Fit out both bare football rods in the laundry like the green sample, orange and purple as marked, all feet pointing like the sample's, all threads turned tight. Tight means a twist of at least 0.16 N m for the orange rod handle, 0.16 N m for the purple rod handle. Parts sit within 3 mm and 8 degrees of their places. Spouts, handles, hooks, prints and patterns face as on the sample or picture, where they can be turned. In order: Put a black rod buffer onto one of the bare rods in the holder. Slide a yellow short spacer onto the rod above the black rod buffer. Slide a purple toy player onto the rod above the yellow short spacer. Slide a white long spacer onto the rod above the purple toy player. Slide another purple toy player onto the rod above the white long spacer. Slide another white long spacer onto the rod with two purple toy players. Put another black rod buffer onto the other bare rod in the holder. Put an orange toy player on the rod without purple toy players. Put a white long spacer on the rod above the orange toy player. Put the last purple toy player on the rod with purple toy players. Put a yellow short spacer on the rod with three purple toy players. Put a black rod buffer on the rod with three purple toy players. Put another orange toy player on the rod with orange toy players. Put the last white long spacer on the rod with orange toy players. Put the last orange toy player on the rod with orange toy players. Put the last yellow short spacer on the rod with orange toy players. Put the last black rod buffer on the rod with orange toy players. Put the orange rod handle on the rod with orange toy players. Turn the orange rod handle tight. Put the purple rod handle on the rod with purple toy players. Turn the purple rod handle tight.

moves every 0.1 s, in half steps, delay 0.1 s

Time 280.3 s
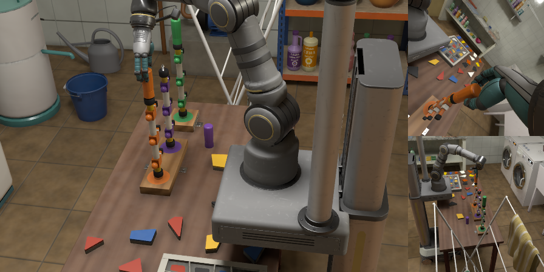C535 R454671567500600500496500400032t512517605i520561605m505561605e506618538

R500500500500470500500
hold
hold
hold
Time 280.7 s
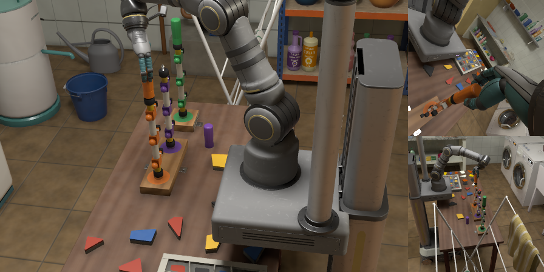C535 R454671567500600500515500401032t512517605i520561605m505561605e504619539

Rt500504500i500497500m501496500
R498498501500502500500t500506500i500496500m501495500
R498498501500508500500i500496500m500495500
R498500501500516500500t500505500i500498500m500499500
R500500500500532500500t501508498i500497499m499495498
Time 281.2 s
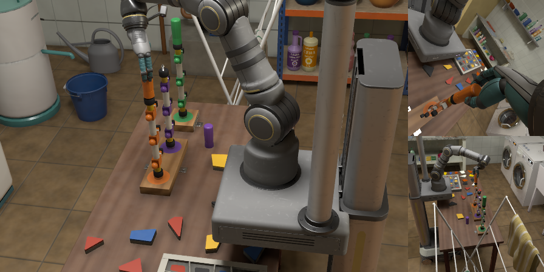C535 R454671567500600500513500401025t513521605i520558605m506559606e504618539

R500500500500552500500t502523492i499489497m499488495
R500500500500580500500t504535483i498482494m499482491
R500500500500604500500t504537481i498481493m499481491
R500498500500620500500t504537481i497480493m500480491
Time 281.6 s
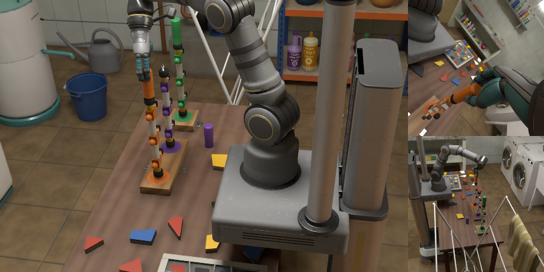C535 R454671567500600500477500403021t513523604i521557605m505557605e511615535

R500498500500624500500
R498498501500626500500
R500500500500626500500t506536481i497481493m497480491
R498500501500626500500t506535482i497483494
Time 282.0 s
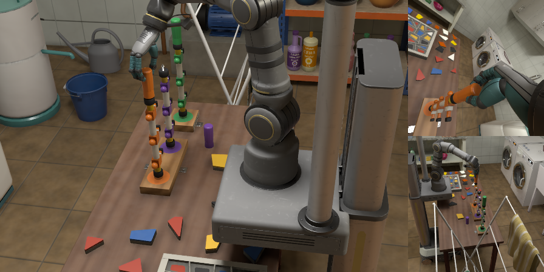C535 R454671567501600500416501446021t511523604i521556605m508558605e527610525

R498500501501624502500t507533484i497484495m496482492
R498500501501624502500t507532486i496485495e559508428
R499498503501626502500t506531486m499483493
R497498503500626500500
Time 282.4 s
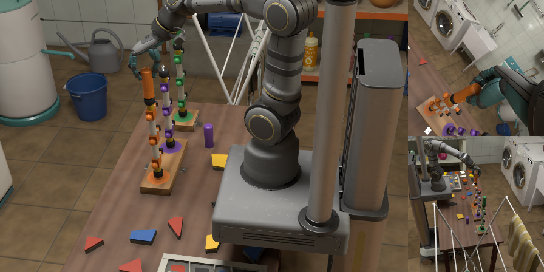C535 R455671567500600500402500519021t513523604i520557605m504557605e539611512

R497498503500626500500t504532485i498482494
R497498503501626502500t504534484m501483493
R497500503501626502500e438510451
R497500503501626502500
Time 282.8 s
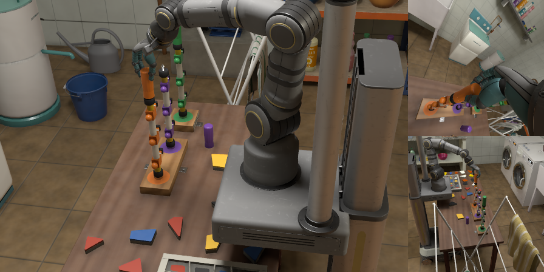C535 R455671567501600500443500582021t514523604i521557605m504556605e533613501

R497500503500624500500t502533485m500484493
R497500503500610500500e433494532
R497500503500592500500t502531486i497484494m500485493
R499500504501578502500e457492562
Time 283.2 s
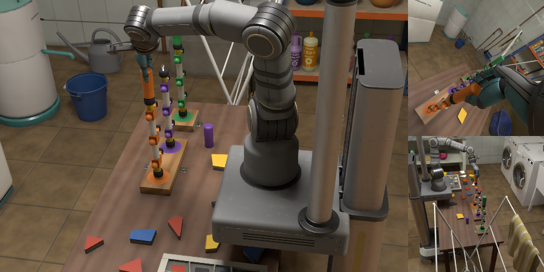C535 R454671567501600500504500600021t513523604i521556605m505556605e523613502

R499496504499578503500t503530487i497485495m500486494e443504533
R501496504499586503500t504531487
R501498504498594501500t504533485m500485493
R501500502498604501500
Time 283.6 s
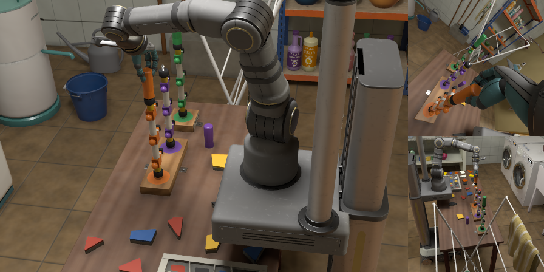C535 R454671567500600501557499582021t512522604i520556605m505556605e507616505

R499500504498612501500e382562505
R499500503498604501500
R499498503498584501500
R501498502498552501500t506532486
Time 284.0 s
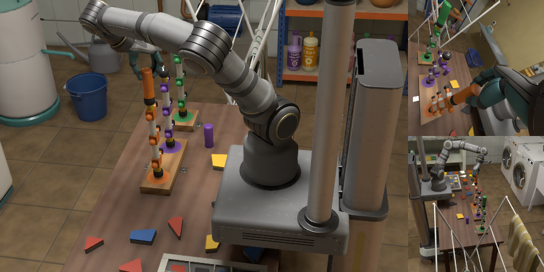C535 R454671567500600501593499537022t511522604i520556605m506557605e492624505

hold
hold
hold
Rt505527490i498488496m499487495
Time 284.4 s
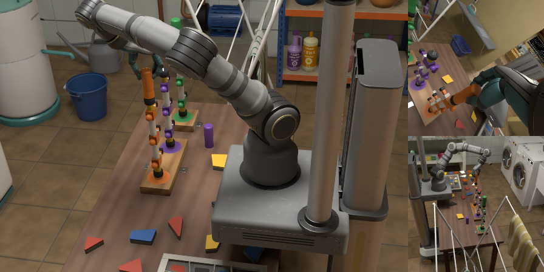C535 R454671567501600501599499515022t511522604i520556605m506557605e487628508

R501498502499496503500t502511498i499495499m499495499
R501498502499486503500t500499500i500501500m500501500
R501498502499472503500t500499500
R500498500498446501500t500499500i500502500m501502500e544472479
R500498500500422500500t500499500i500503500m500503500
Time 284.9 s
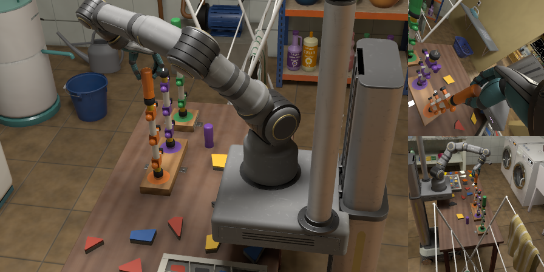C535 R454671567500600500597500525026t510519605i520557605m506558605e490625506

R499498498500400500500t501496499i500505500m500505500e598444483
R500498500500390500500t501497499i500503500m499503500
R500498500500398500500t502498500m499501500
R498500501500410500500t501501500
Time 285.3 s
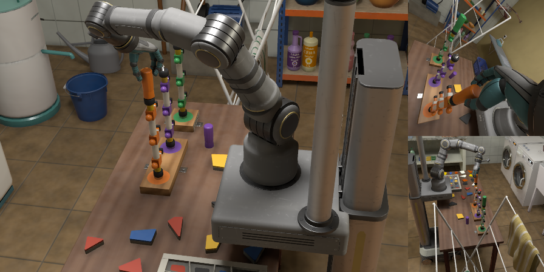C535 R454671567500600500572500569033t511516604i520561605m506562605e503618504

R498504501500420500500e583476511
R496506501499410498500e564496463
R497502499500396500500
R499496498500386500500
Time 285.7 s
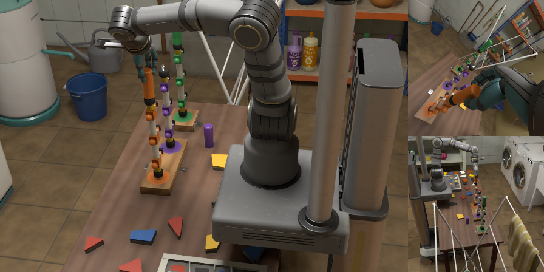C535 R454672567501600500517500599032t512517604i520561605m505562605e522613503

R501494502501380502500
R499496504501380502500
R499496503501380502500
R499498503500380500500
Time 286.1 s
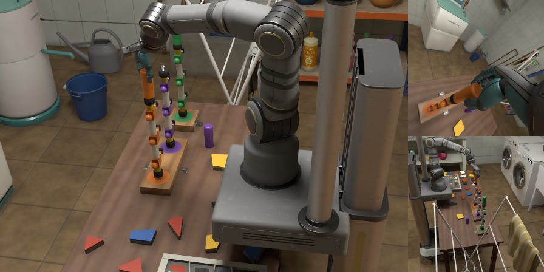C535 R454671567500600500455500589032t512517604i520561605m505562605e533613501

R499500504502378499500
R500502506502378499500
R499500504502378499500
R499500503500378500500
